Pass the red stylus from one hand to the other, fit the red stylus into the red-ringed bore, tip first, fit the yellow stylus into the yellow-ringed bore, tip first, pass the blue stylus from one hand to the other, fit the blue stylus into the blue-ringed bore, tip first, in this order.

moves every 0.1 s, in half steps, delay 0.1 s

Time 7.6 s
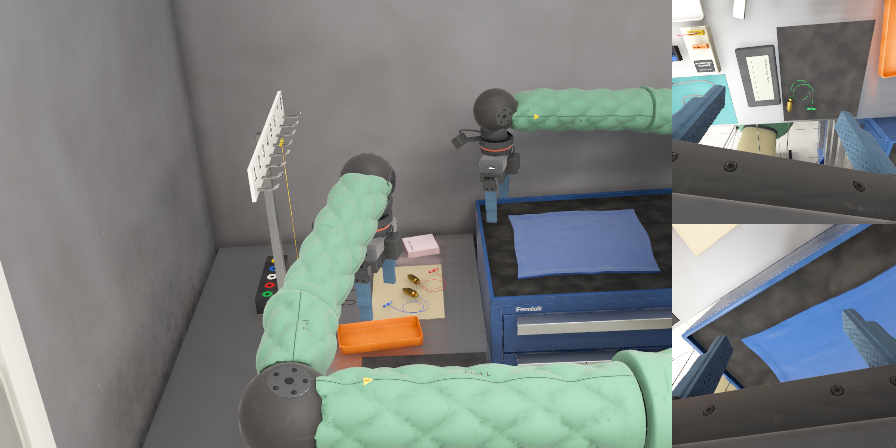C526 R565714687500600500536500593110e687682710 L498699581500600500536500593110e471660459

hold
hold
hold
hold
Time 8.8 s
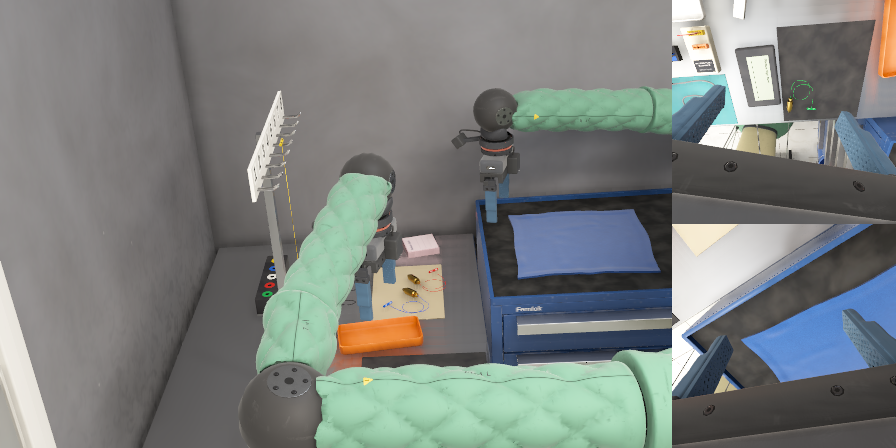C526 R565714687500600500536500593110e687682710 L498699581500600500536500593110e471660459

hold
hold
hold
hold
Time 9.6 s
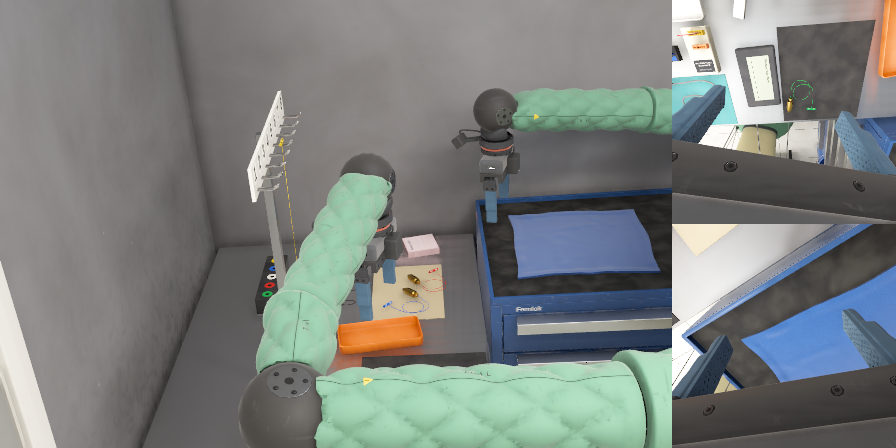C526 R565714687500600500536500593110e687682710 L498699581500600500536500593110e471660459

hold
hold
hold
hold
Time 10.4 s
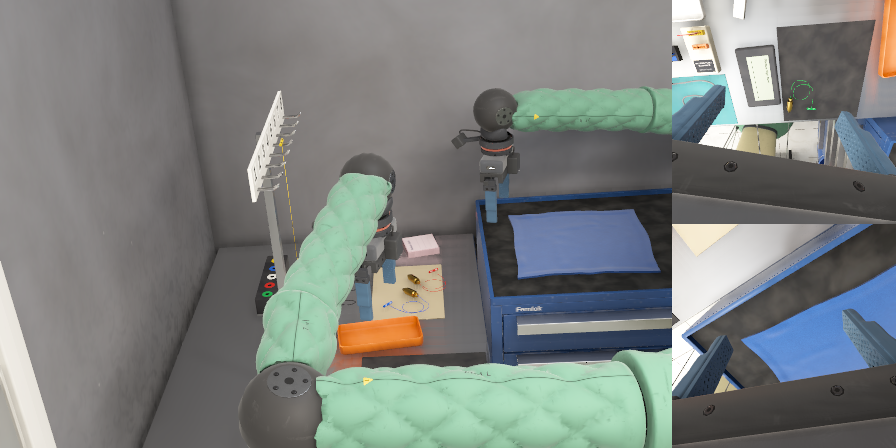C526 R565714687500600500536500593110e687682710 L498699581500600500536500593110e471660459

hold
hold
hold
hold
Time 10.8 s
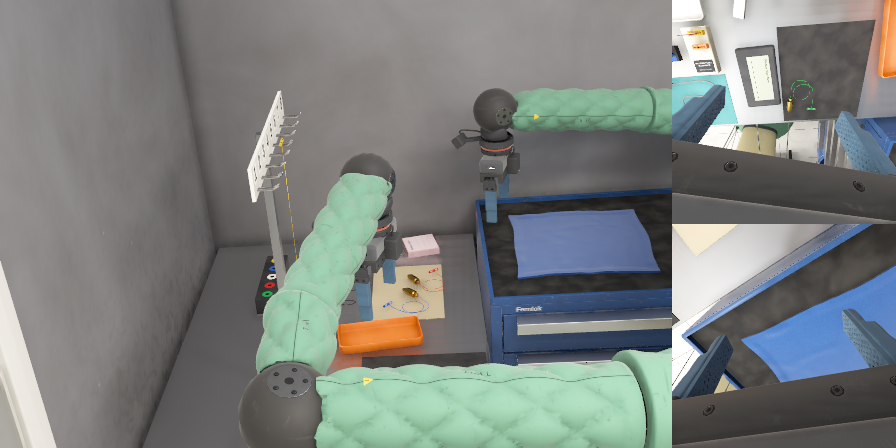C526 R565714687500600500536500593110e687682710 L498699581500600500536500593110e471660459

hold
hold
hold
hold
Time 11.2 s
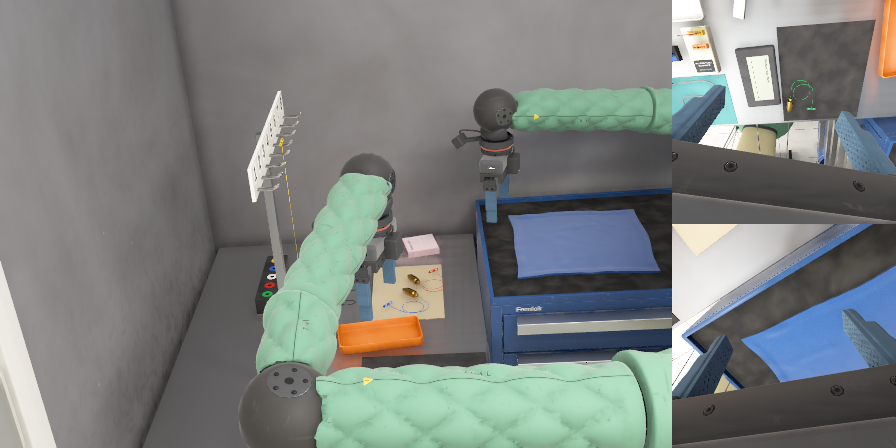C526 R565714687500600500536500593110e687682710 L498699581500600500536500593110e471660459

hold
hold
hold
hold
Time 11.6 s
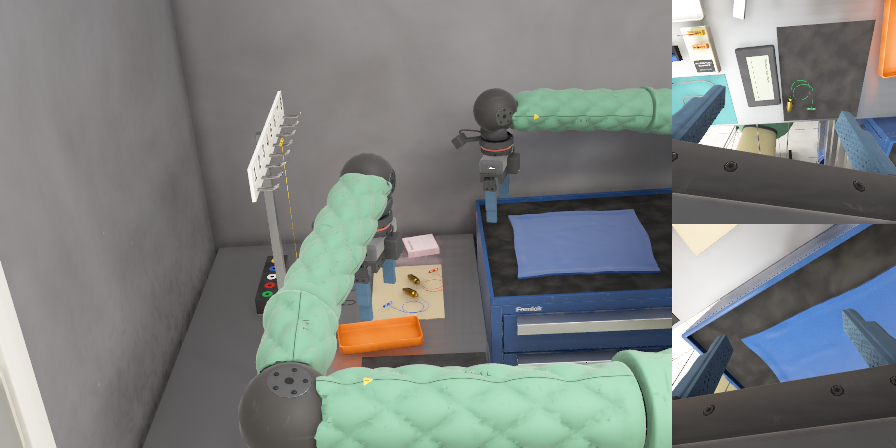C526 R565714687500600500536500593110e687682710 L498699581500600500536500593110e471660459

hold
hold
hold
hold
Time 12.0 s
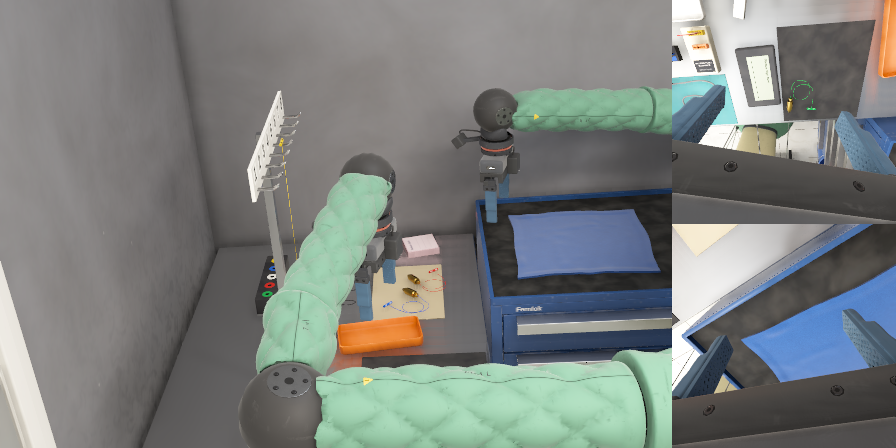C526 R565714687500600500536500593110e687682710 L498699581500600500536500593110e471660459

hold
hold
hold
hold
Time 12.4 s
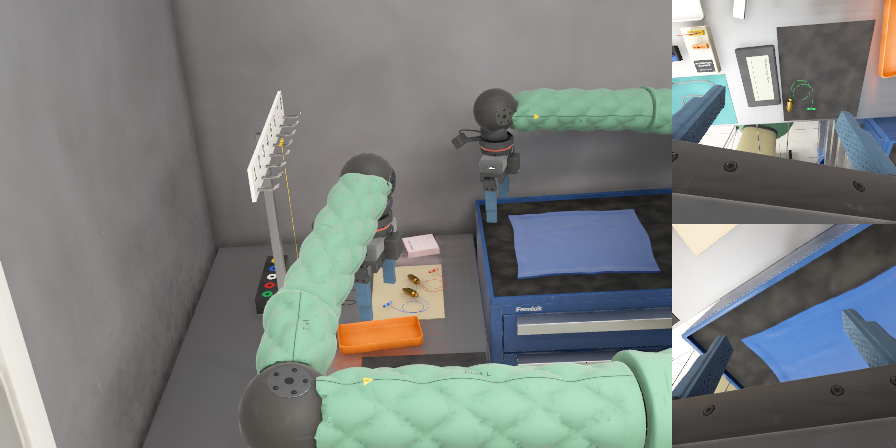C526 R565714687500600500536500593110e687682710 L498699581500600500536500593110e471660459

hold
hold
hold
hold
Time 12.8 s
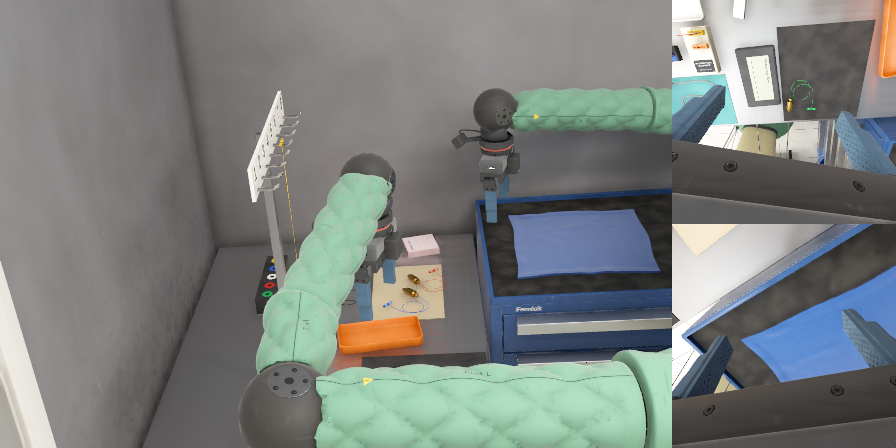C526 R565714687500600500536500593110e687682710 L498699581500600500536500593110e471660459

hold
hold
hold
hold
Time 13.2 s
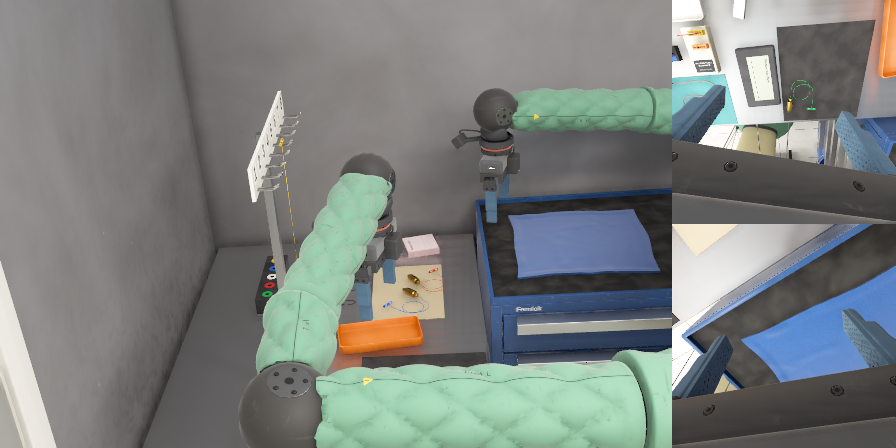C526 R565714687500600500536500593110e687682710 L498699581500600500536500593110e471660459

hold
hold
hold
hold
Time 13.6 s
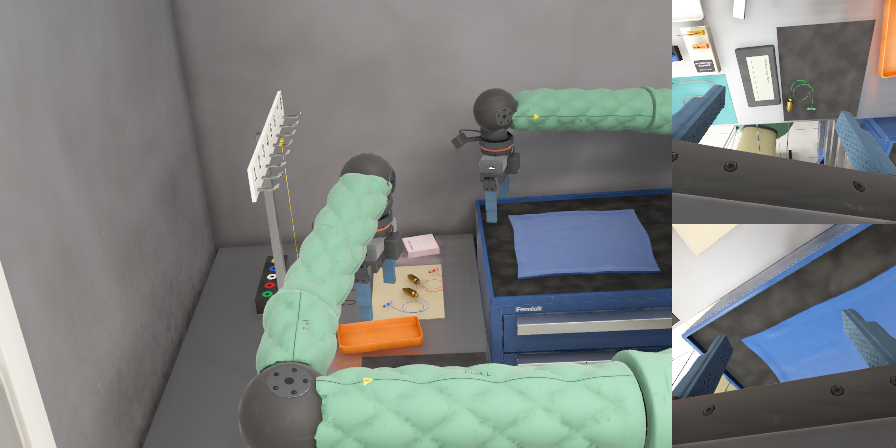C526 R565714687500600500536500593110e687682710 L498699581500600500536500593110e471660459

hold
hold
hold
hold
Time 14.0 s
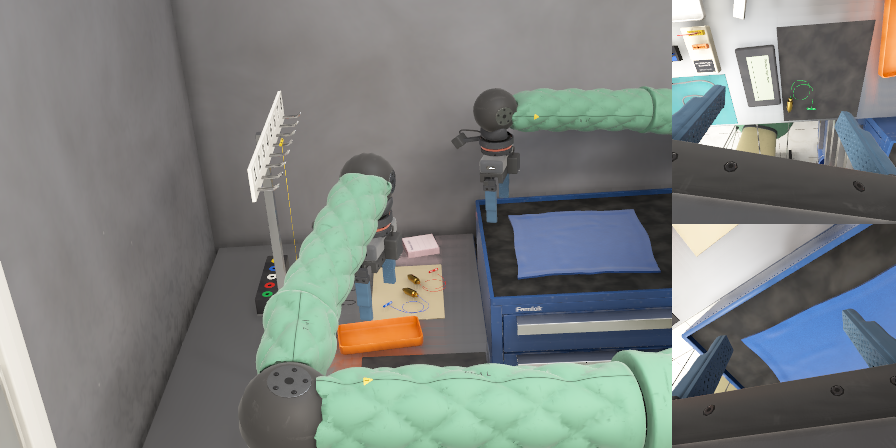C526 R565714687500600500536500593110e687682710 L498699581500600500536500593110e471660459

hold
hold
hold
hold
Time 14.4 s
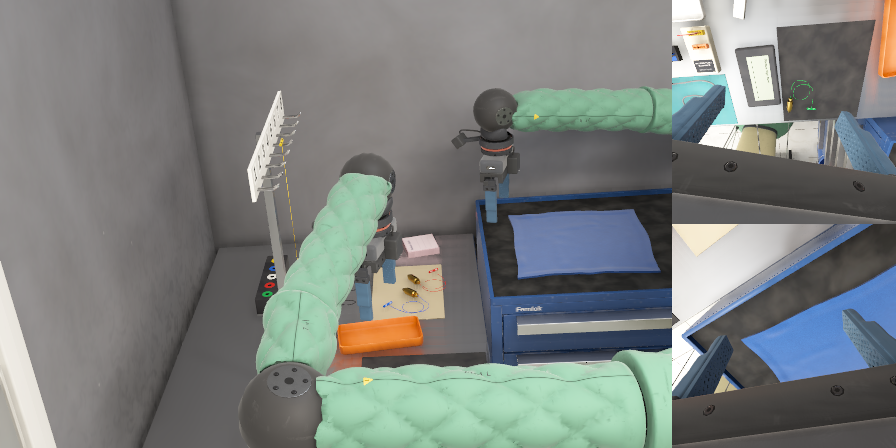C526 R565714687500600500536500593110e687682710 L498699581500600500536500593110e471660459

hold
hold
hold
hold
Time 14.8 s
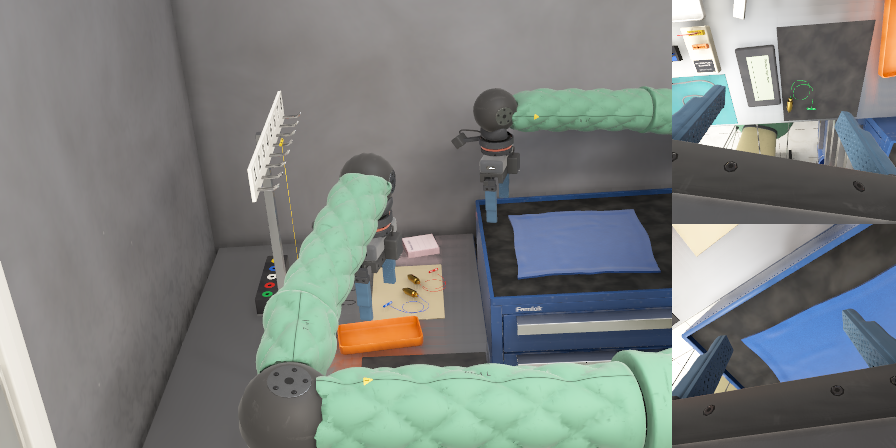C526 R565714687500600500536500593110e687682710 L498699581500600500536500593110e471660459

hold
hold
hold
hold
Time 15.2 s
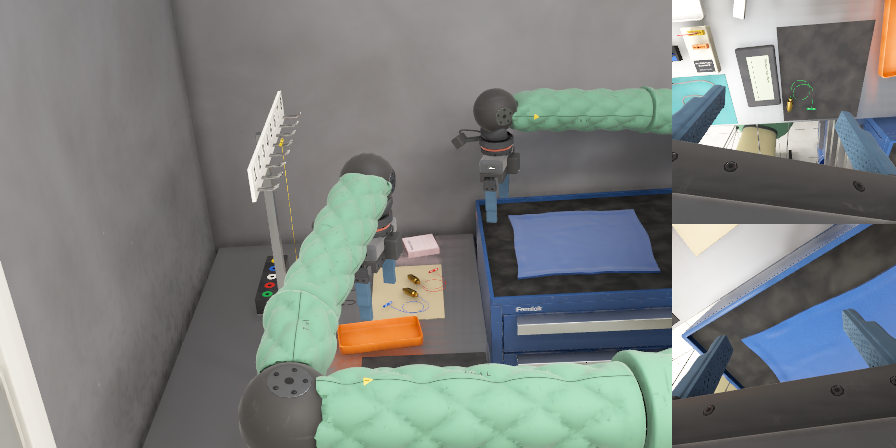C526 R565714687500600500536500593110e687682710 L498699581500600500536500593110e471660459

hold
hold
hold
hold
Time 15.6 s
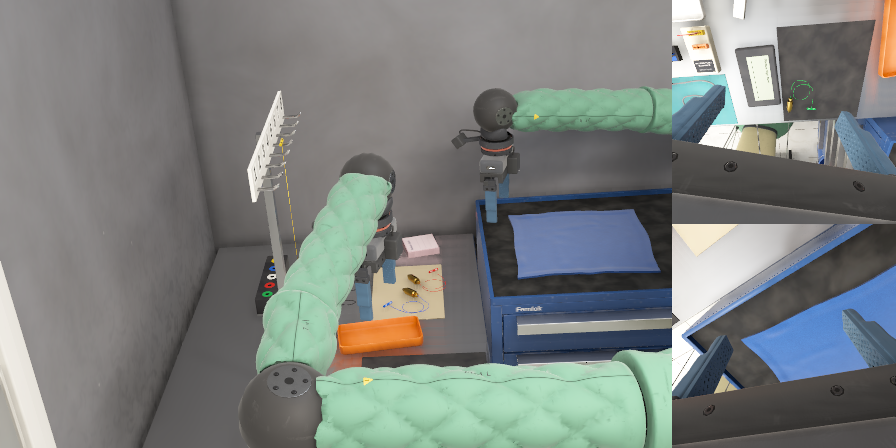C526 R565714687500600500536500593110e687682710 L498699581500600500536500593110e471660459

hold
hold
L502494499
R502490499e487516503 L502488499e499496510
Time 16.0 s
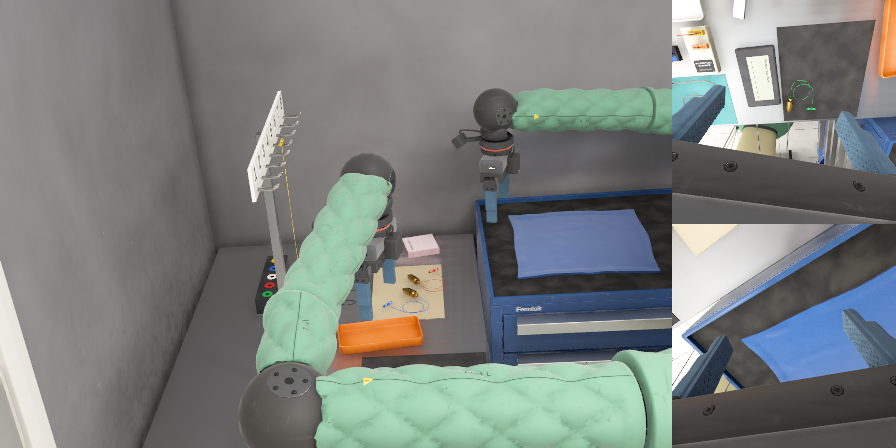C526 R565714687500600500536500593110e687682710 L498699581500600500536500593110e471660459

R502480499e487506503 L501480496e499486510
R503468497e487496503 L501470496e498478508
R503462497e487486503 L501462496e498470508
R503454497e487482503 L503456497e499462510
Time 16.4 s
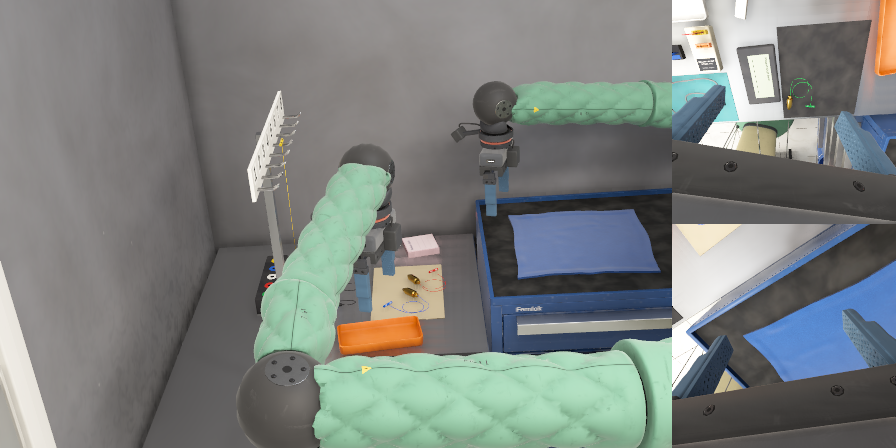C526 R565709687500600500536500593110e687678710 L498694581500600500536500593110e471656459

R503446497e484486504 L503448497e499460510
R502446499e482490503 L501446498e499462510
R502456499e482492503 L501454498e499466510
R502462499e485490502 L501462496e500470508
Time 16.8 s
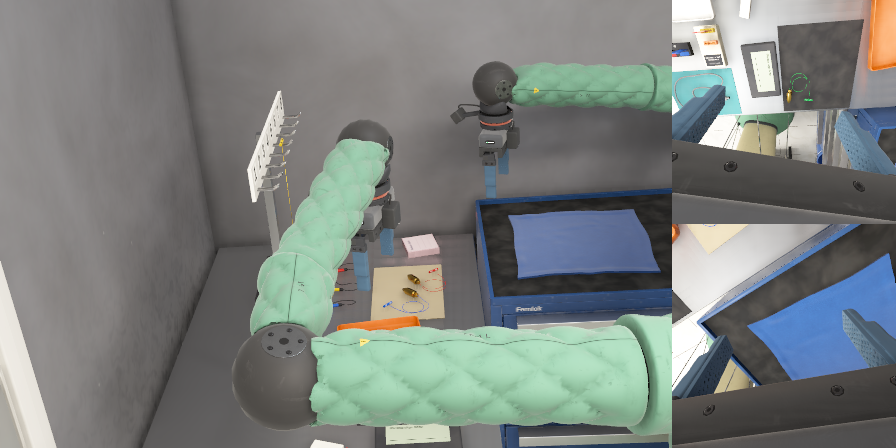C526 R565699687500600500536500593110e686670710 L498684581500600500536500593110e472647459

R503468497e487492503 L501470496e498476508
R503464497e487488503 L501464496e497472510
R503456497e487482503 L501456496e499464510
R503456497e485486502 L503456497e499466510
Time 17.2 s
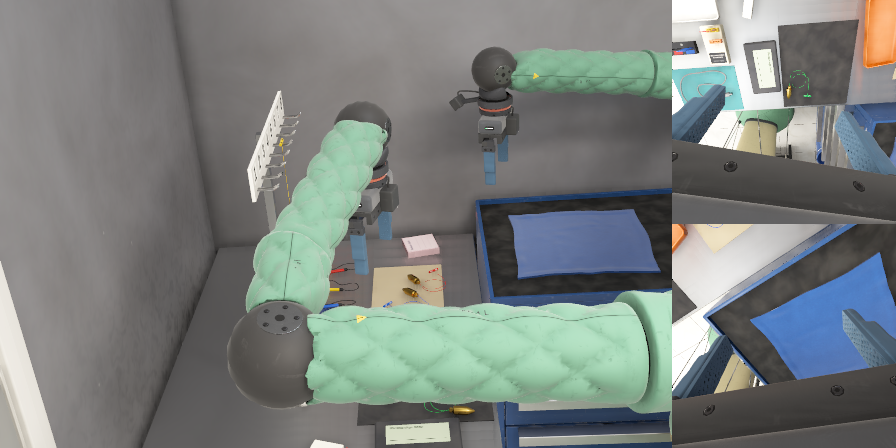C526 R564692687500600500536500593110e686663710 L498676581500600500536500593110e471640459

R503458497e485488502 L503460497e499468510
R502460499e485486502 L501460496e499468510
R502460499e487486503 L501460498e499468510
R503462497e485490502 L501464498e499470510
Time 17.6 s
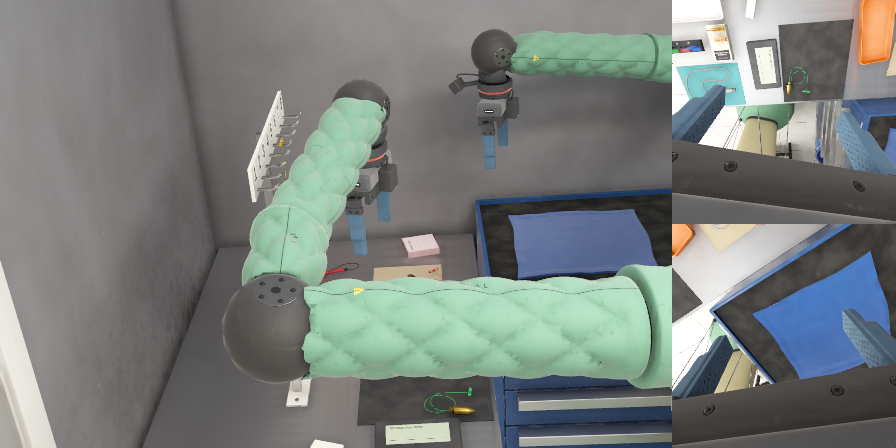C526 R565683687500600500536500593110e686654710 L498668581500600500536500593110e472631459

R503462497e485492502 L501464496e499472510
R503462497e485492502 L501462496e499470510
R503460497e485488502 L503460497e499468510
R503462497e485488502 L503460497e499470510
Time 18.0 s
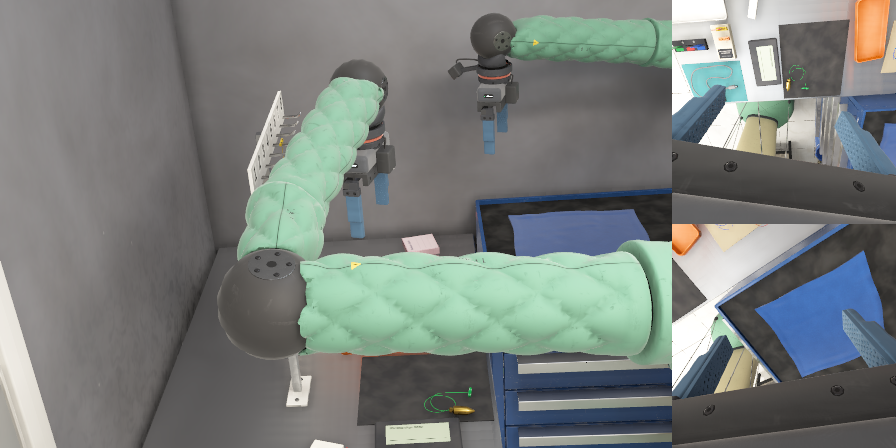C526 R565675687500600500536500593110e686646710 L497660582500600500536500593110e472623459

R503462497e485492502 L501462496e499472510
R503464497e485492502 L501464496e499470510
R502462499e485490502 L501462496e499470510
R502458499e485488502 L503460497e499468510
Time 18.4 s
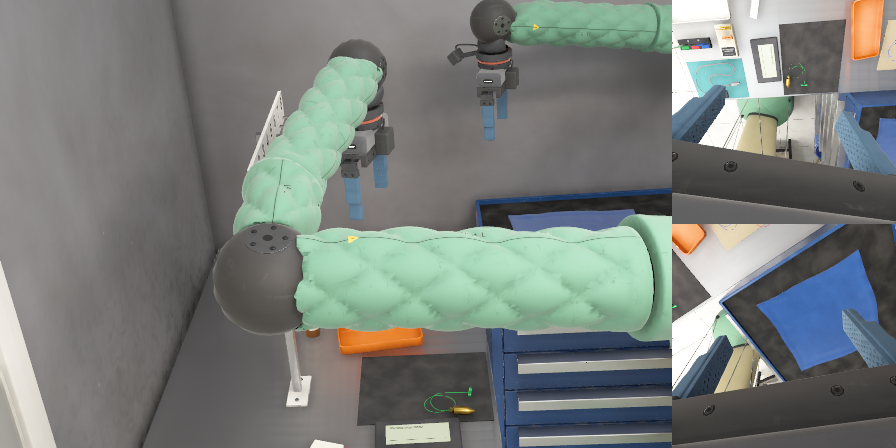C526 R565668687500600500536500593110e686638710 L498653581500600500536500593110e472616459

R503458497e485488502 L503460497e499468510
R503460497e485490502 L501460496e499468510
R503460497e485488502 L501460496e499468510
R503460497e485488502 L501460496e499468510
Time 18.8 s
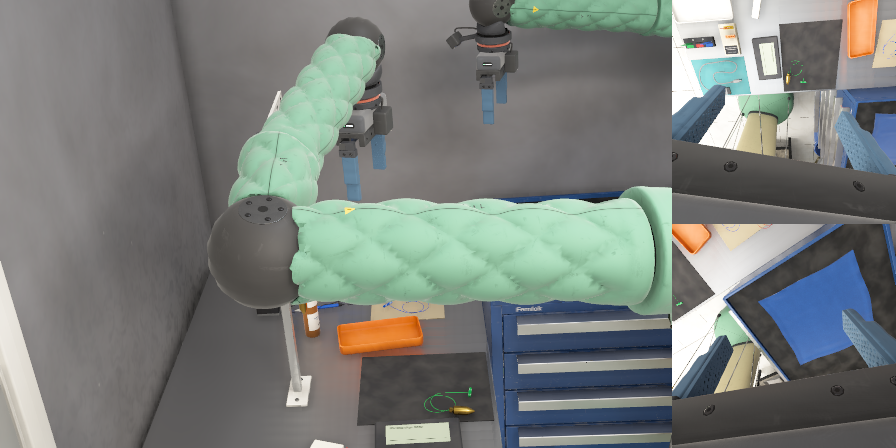C526 R564660687500600500536500593110e686630710 L497644581500600500536500593110e472607459

R503462497e487488503 L503462497e499468510
R503472497e487490503 L503472497e497476510
R503480497e487498503 L501482496e497484510
Re487514503 L501490496
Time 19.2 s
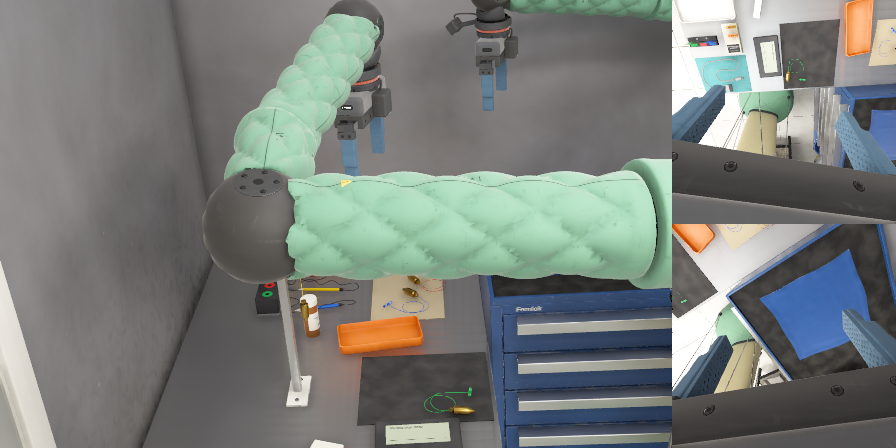C526 R564653687500600500536500593110e687622710 L498638581500600500536500593110e471600459

hold
hold
hold
hold
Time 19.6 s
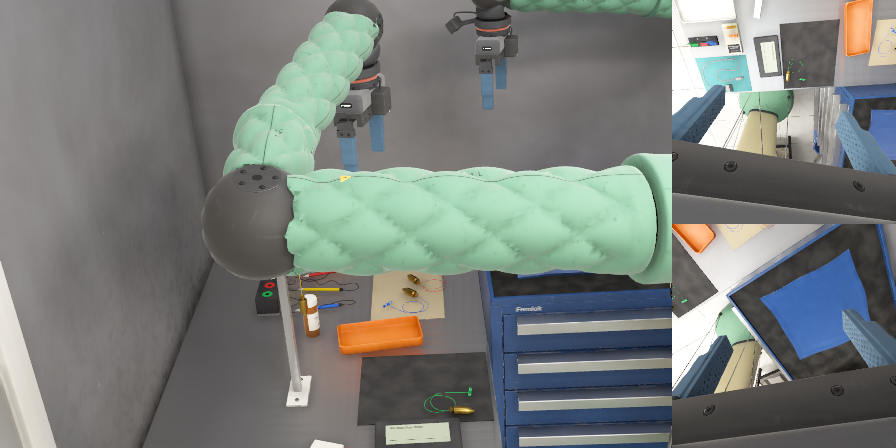C526 R564653687500600500536500593110e687620710 L497638581500600500536500593110e471599459

hold
hold
hold
B503498492
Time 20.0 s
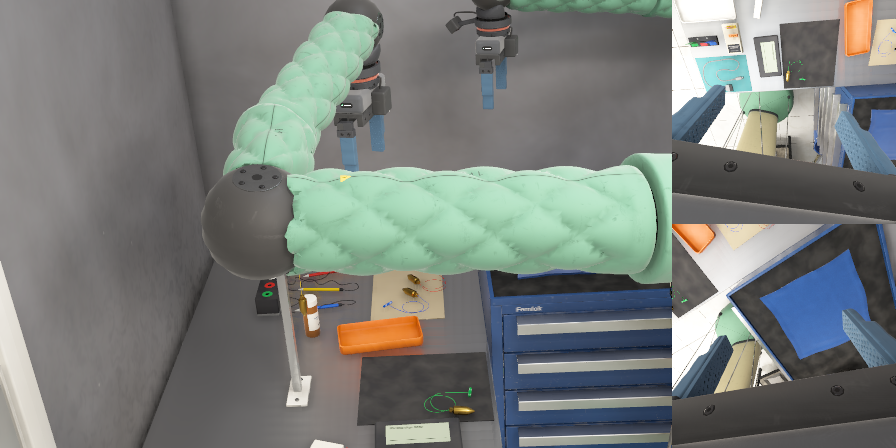C526 R564653687500600500536500593110e687620710 L498637581500600500536500593110e471599459

B508495475
R503498503 B513491459
B516489450
B516489450
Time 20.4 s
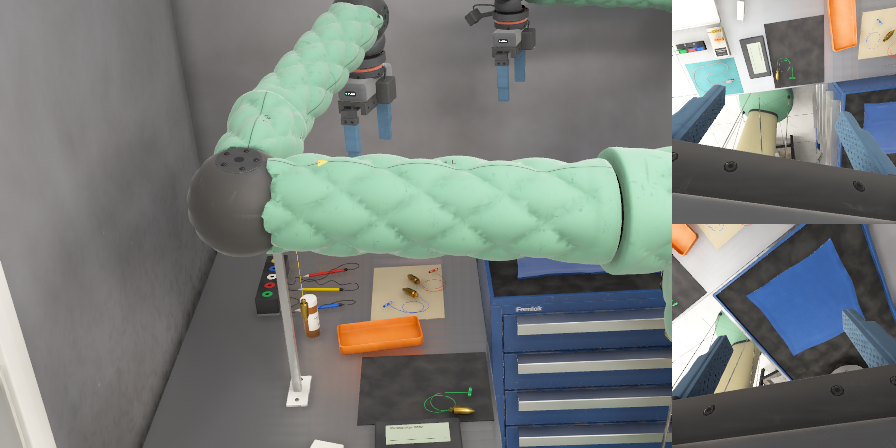C526 R577652697500600500545500589110e698620709 L501637597500600500545500589110e466599475

B513491460
B508494476
hold
hold
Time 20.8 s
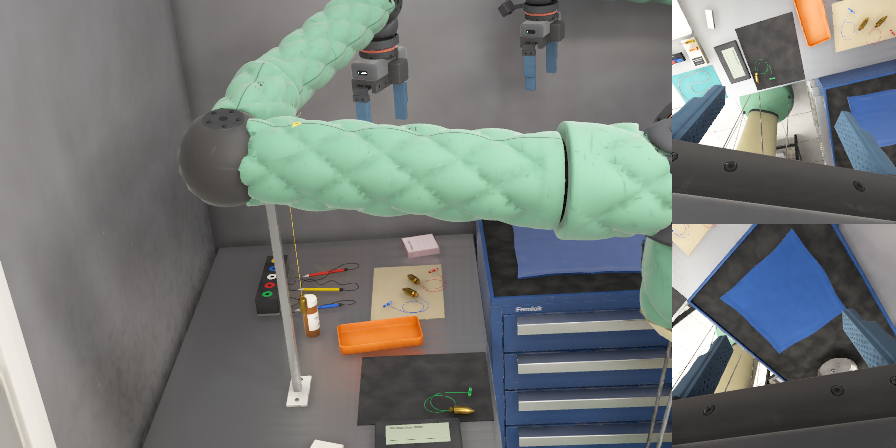C526 R592654710500600499553501585110e717619707 L507638619500600499553501585110e458599500

hold
hold
hold
hold
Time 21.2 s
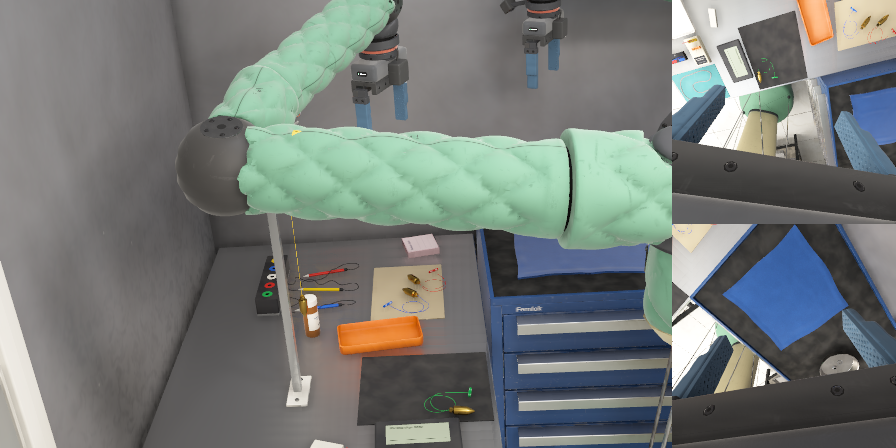C526 R592652706500600500553500585110e717620707 L507637614500600500553500585110e458599500

hold
hold
hold
R501492488 L501496488
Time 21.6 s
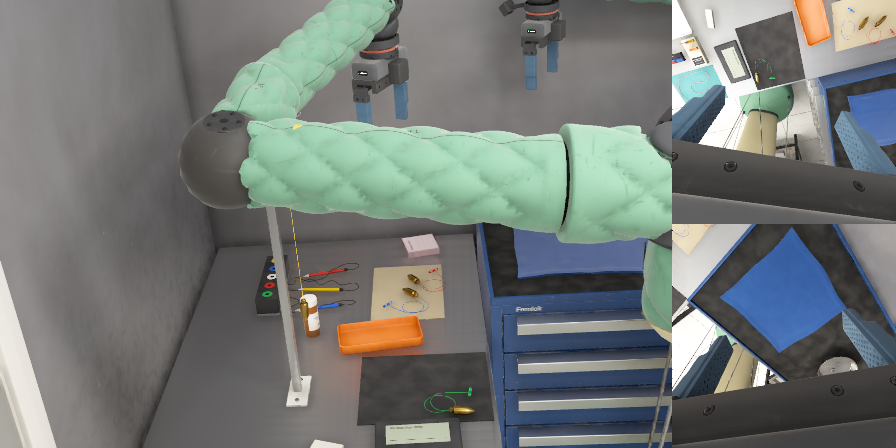C526 R592653709500600499553500585110e717620707 L507638618500600499553500585110e458599501

L502496492
hold
R504500501
hold
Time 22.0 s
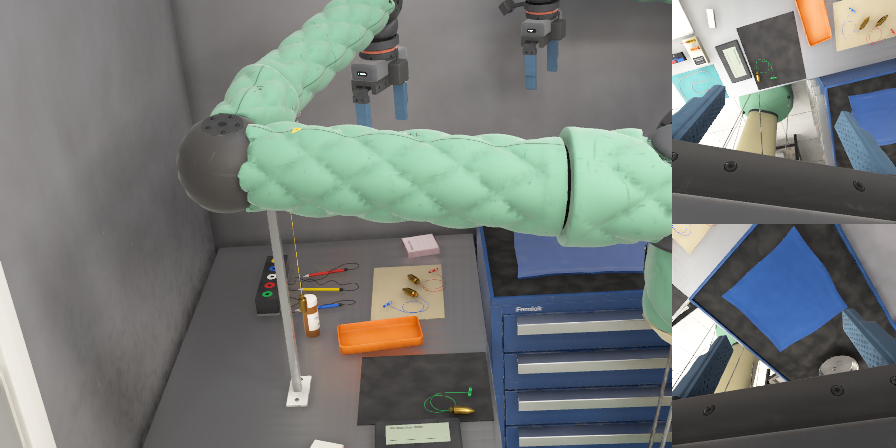C526 R592653707500600500553500585110e716620707 L507637616500600500553500585110e458599501

hold
hold
hold
hold
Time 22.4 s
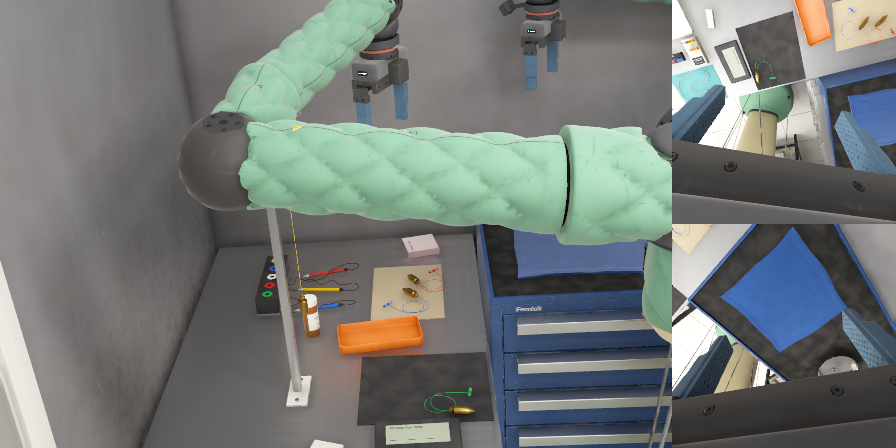C526 R592653708500600500553500585110e717620707 L507638617500600500553500585110e458599501

hold
hold
hold
hold
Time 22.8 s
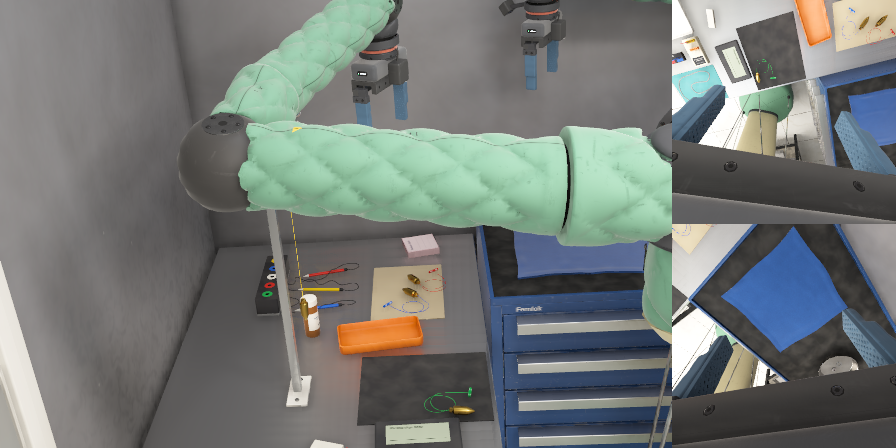C526 R592653708500600500553500585110e717620707 L507638617500600500553500585110e458599501

hold
hold
hold
hold
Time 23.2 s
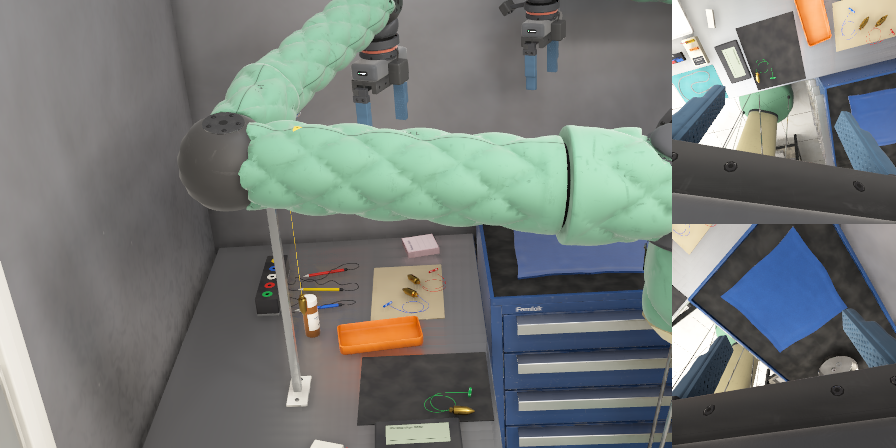C526 R592653708500600500553500585110e717620707 L507638617500600500553500585110e458599501

hold
hold
hold
hold
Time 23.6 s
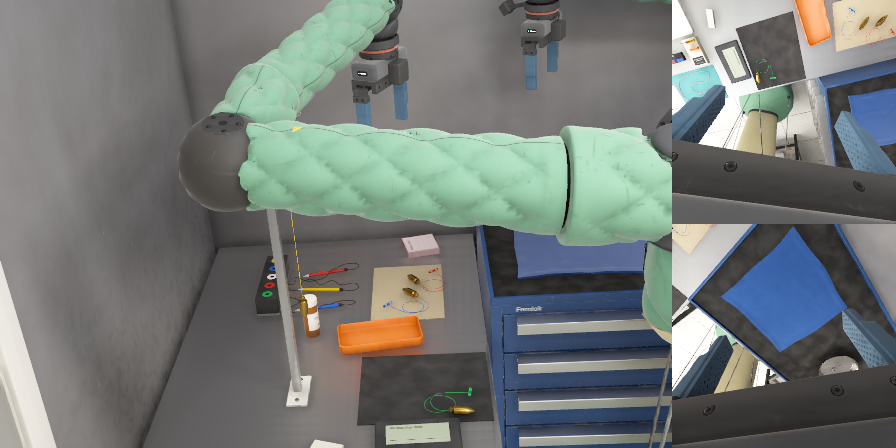C526 R592653708500600500553500585110e717620707 L507638617500600500553500585110e458599501

hold
hold
R478510496500500500460 L521512500510504494500
R451524497501500502460 L540530507518508486460
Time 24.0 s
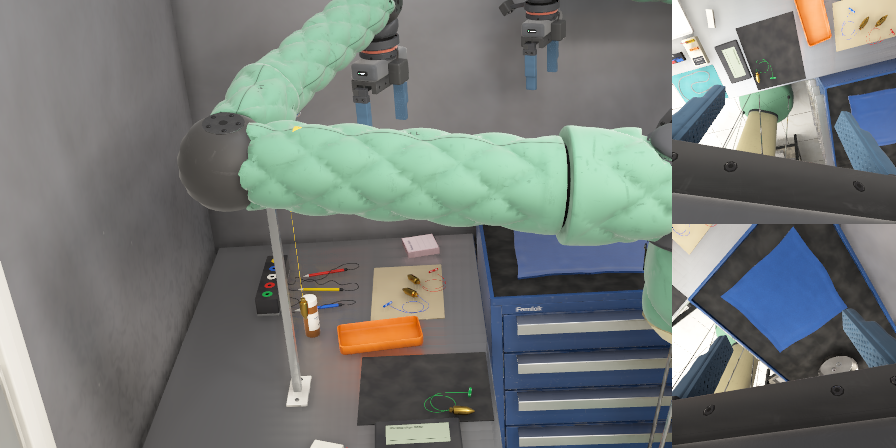C526 R592653708500600500553500585110e717620707 L507638617500600501553499585110e458599501

R423540499501498502460 L549544511524510482460
R409548499503498503460e386610520 L556546514529510479460
R399554497503498503472e397566521 L561550513531512478460
R403550498503498505500e407524520 L561546511531512478460
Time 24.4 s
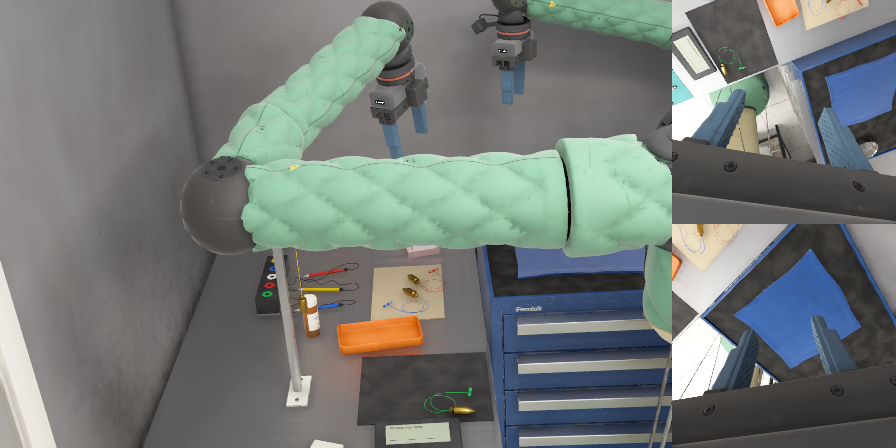C526 R574663708499600500552500585043e698643712 L519648620515597519558476578063e457612497

R405548496505498505500e413528515 L566544510531512478477
R405550498505498505500e402546508 L568544511533512478500
R405552498503498505500 L565544512533512478500
R402554500503498505500 L563546511531512478500
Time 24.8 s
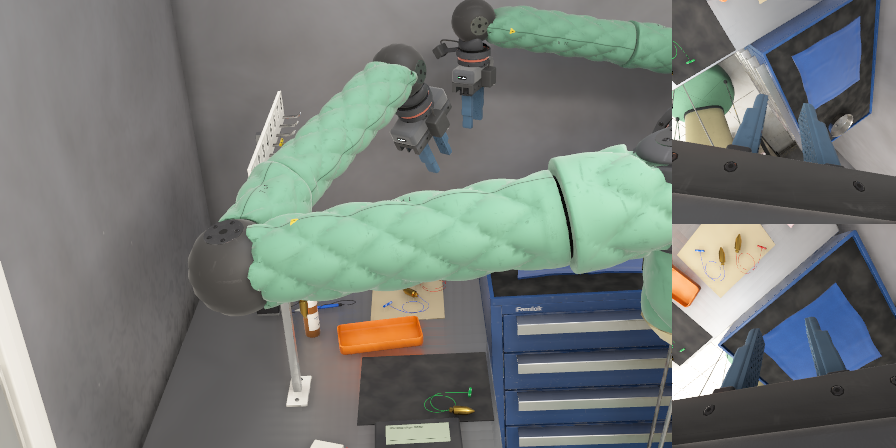C526 R553674708496600502551500586042e680650715 L532658623532587538558450564033e458630493

R400554501503498505500 L563546513531512478500
R400552501503498505500 L561544511531512478500
R402550500505498505500 L557544510531510478500
R403552498505500505500 L551546512531508479500e530594481
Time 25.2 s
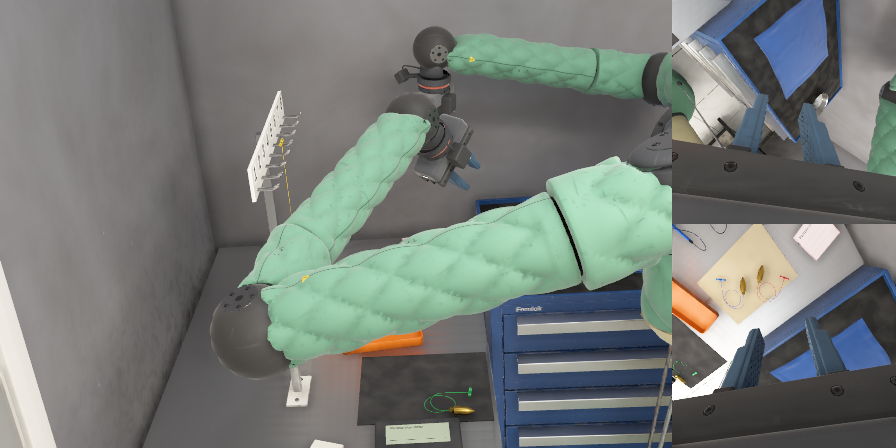C526 R531687709493600503549501587042e660661713 L545668627549570552553428545033e462650488

R407550499505500505500 L509554521524500488500
R406550501502498507500 L462564531518492497500
R406554503503498505500 L436572534515486500500
R406556503505498505500e407534468 L430574536512484501500
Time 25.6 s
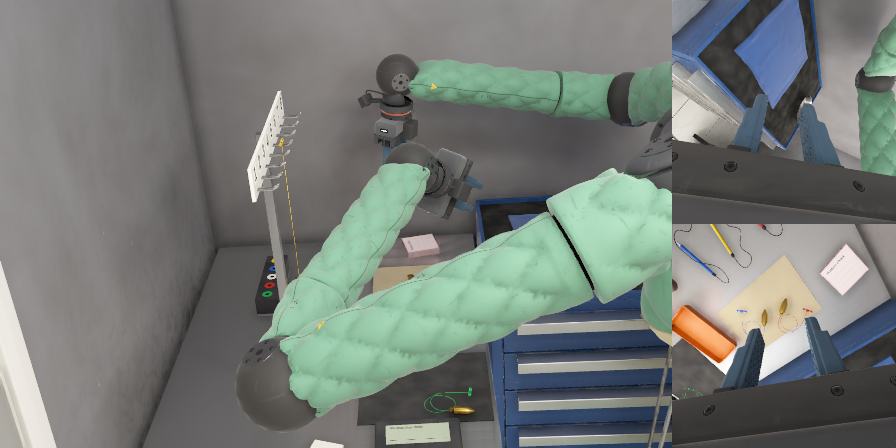C526 R510698709490599505549501587042e642668709 L543681633553556563547418533033e467667483

R411564506504498507500e414534466 L427576540512482501500
R422572513504498507500e426530467 L427572540514482502500
R427578517505498505500e426528467 L427574538513482504500
R429578517505498505500e425526465 L427572538512482503500
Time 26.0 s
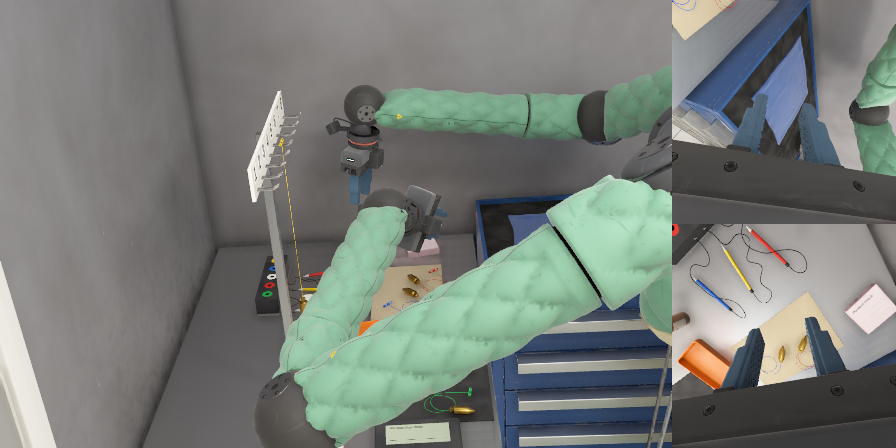C526 R490714711486599507547500588042e626674703 L527698642544550575544416531033e472677479

R429580517504498507500e425524463 L425572537512482503500
R431580518504498507500e423522458 L428570536512482503500
R429580517505498505500e418520452 L435564534512484501500
R433576519505498505500 L447552527510488501500
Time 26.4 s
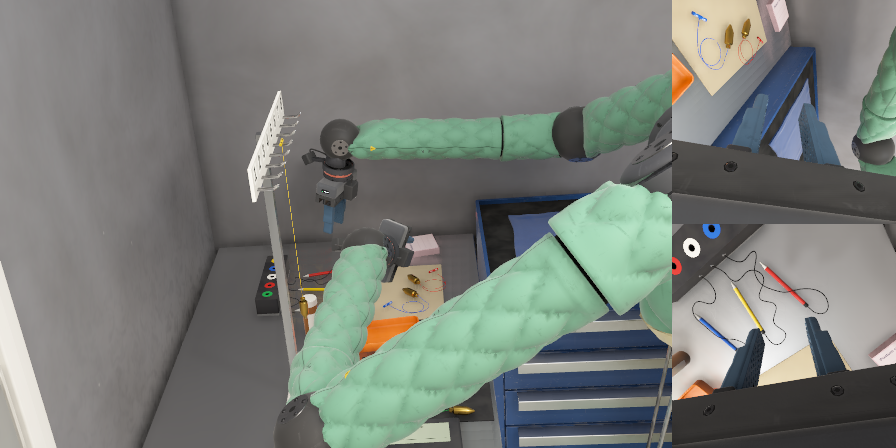C526 R474732715483598509545500589042e612679696 L511715651533544583542414529033e477686479

R442568515505498505500 L467532514506492502500
R459546513503500505500
R479524507
hold
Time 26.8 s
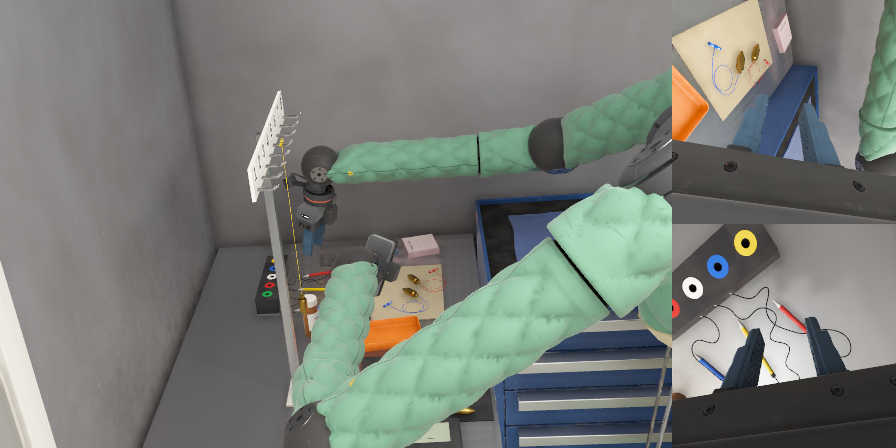C526 R462745718480598510545500589042e599681689 L505721654529541586541413527033e480690480

R504498501501500502500
R504498501
hold
hold
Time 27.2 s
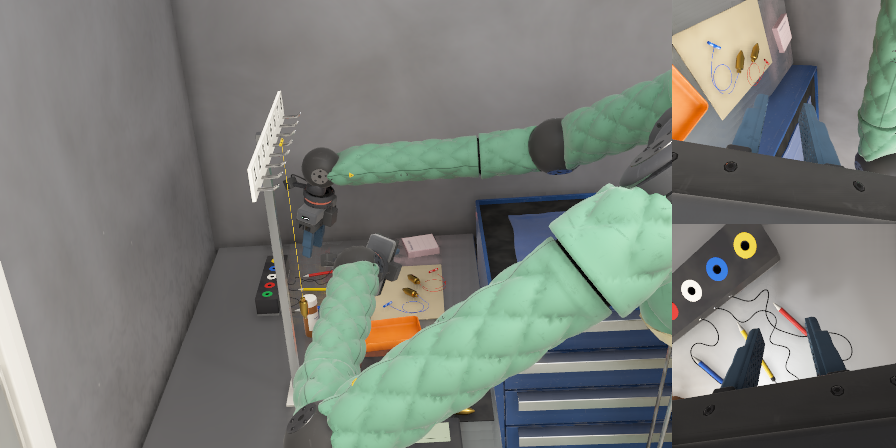C526 R462745718479597510545500590042e599682688 L506720654529541586541413527033e480690480

R502496499 L502496499
R502494499 L505494497
hold
R502494499
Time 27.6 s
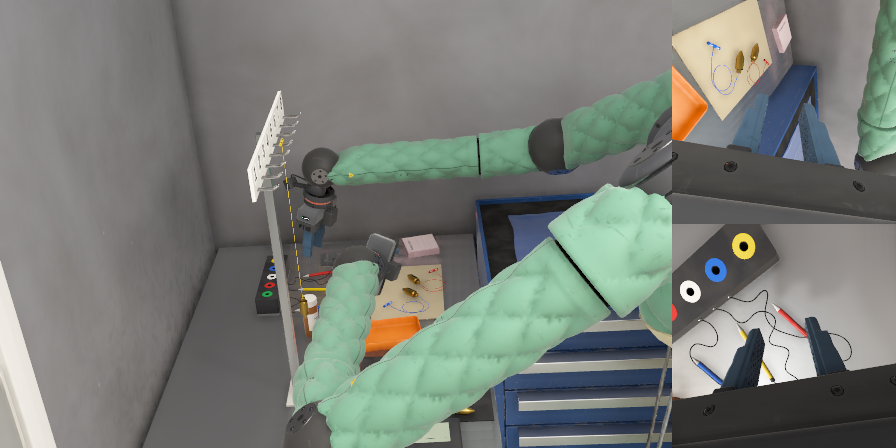C526 R462745718479597511545500590042e599682688 L506720654529541586541413527033e480690480

hold
hold
hold
hold
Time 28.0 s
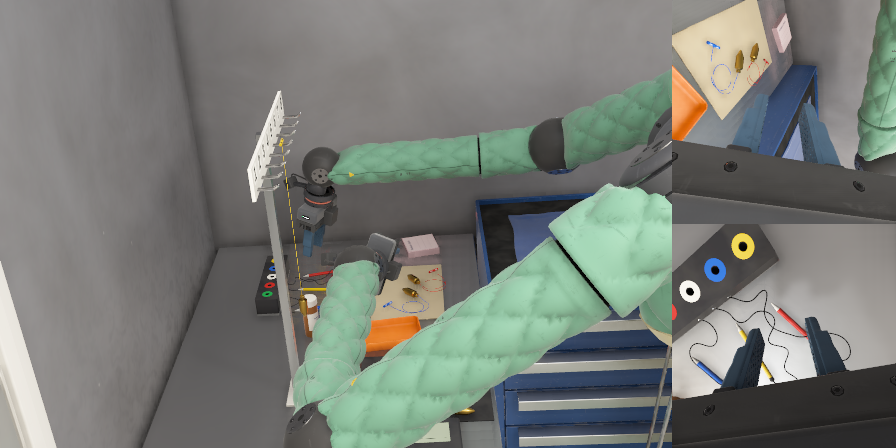C526 R462745718479597511545500589042e599682689 L506720654529541586541413527033e480690480

hold
hold
hold
hold
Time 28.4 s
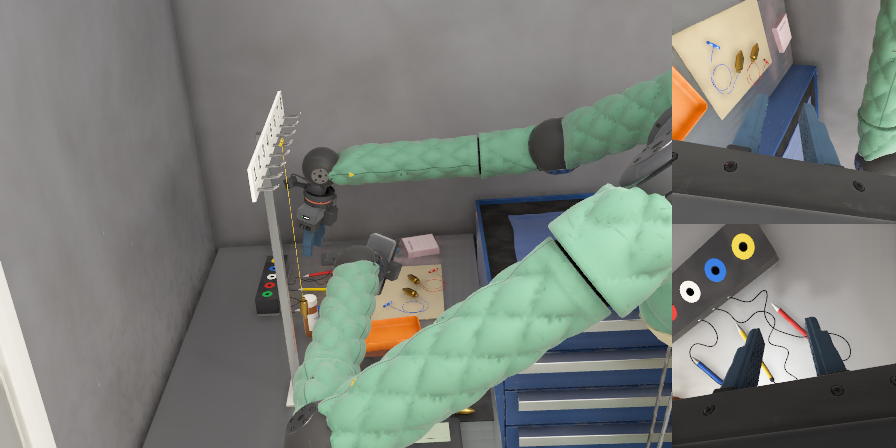C526 R462745718479597511545500589042e599682689 L506720654529541586541413527033e480690480

hold
R502530499499504498491
R502560501497508495500
R501566498497508495500
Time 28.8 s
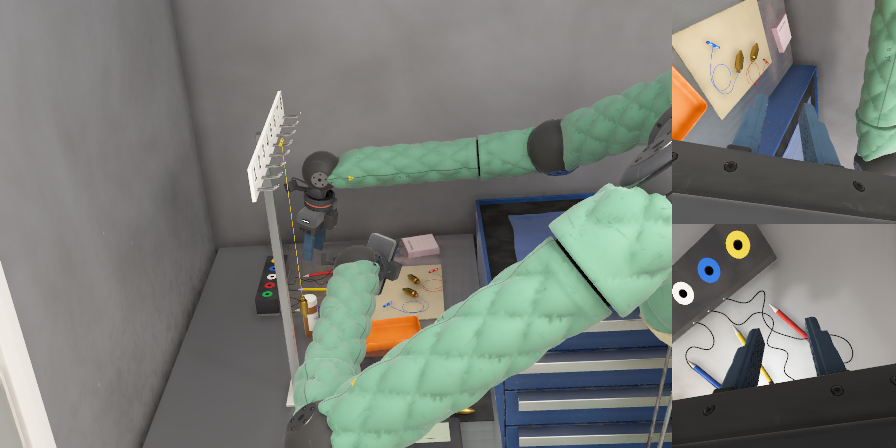C526 R462750719481598510546500589042e598682688 L506720654529541586541413527033e480690480

R501550498499504498500e454514462
R502536499501502498500
R503520497
R502506499
